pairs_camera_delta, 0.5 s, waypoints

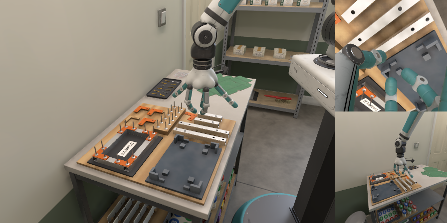R 115 -14 865, 3 87 50, -41 47 -79, 32, tips 0 -24 147, 112 -36 130, 13 19 146, -14 19 146, -112 -36 130. Base. Camera 560, -3 -87 -50

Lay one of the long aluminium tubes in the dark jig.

position x=+4 y=+94 z=+50 grip=+1 thumb thumb_x=+0 thumb_y=-1 thumb_z=-1 index index_x=+1 index_y=+0 index_z=-1 middle middle_x=+0 middle_y=+0 middle_z=+0 ring ring_x=+0 ring_y=+0 ring_z=+0 little little_x=-1 little_y=+0 little_z=-1 | base forward=+0 left=+0 turn_left=+0.0
